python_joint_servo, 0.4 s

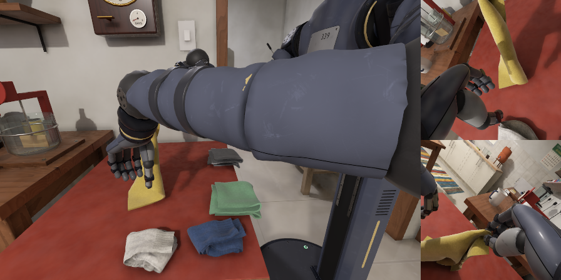R joints 37 12 -33 111 15 -78 20, 591 -23 1041, 34 14 -93, 85 37 37, 0, tips 17 47 122, 22 60 127, 4 51 123, -12 50 122, -28 52 110. L joints 64 48 -73 96 74 -53 -2, 571 159 930, -1 0 -100, -67 74 1, 43, tips 15 -18 124, 21 -76 125, 4 -76 125, -13 -77 122, -28 -79 109. Torso joints 734. Base. Camera 417 548 1161, -1 -94 -35, -100 2 -3
right.servo_j([0.654, 0.201, -0.579, 1.943, 0.263, -1.366, 0.353])
right.gripper.move(0.000)
right.move_thumb(0.017, 0.047, 0.122)
right.move_index(0.022, 0.060, 0.127)
right.move_middle(0.004, 0.051, 0.123)
right.move_ring(-0.012, 0.050, 0.122)
right.move_little(-0.028, 0.052, 0.110)
left.servo_j([1.115, 0.833, -1.270, 1.683, 1.294, -0.920, -0.041])
left.gripper.move(0.043)
left.move_thumb(0.015, -0.018, 0.124)
left.move_index(0.021, -0.076, 0.125)
left.move_middle(0.004, -0.076, 0.125)
left.move_ring(-0.013, -0.077, 0.122)
left.move_little(-0.028, -0.079, 0.109)
torso.move(0.734)
base.move(0.000, 0.000, 0.000)

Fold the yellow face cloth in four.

right.servo_j([0.716, 0.228, -0.575, 1.908, 0.262, -1.374, 0.403])
right.move_thumb(0.018, 0.060, 0.116)
right.move_index(0.020, 0.045, 0.121)
right.move_middle(0.004, 0.050, 0.122)
right.move_ring(-0.012, 0.051, 0.122)
right.move_little(-0.027, 0.053, 0.110)
left.servo_j([1.113, 0.833, -1.271, 1.682, 1.293, -0.918, -0.041])
left.move_ring(-0.013, -0.076, 0.122)
left.move_little(-0.028, -0.078, 0.109)
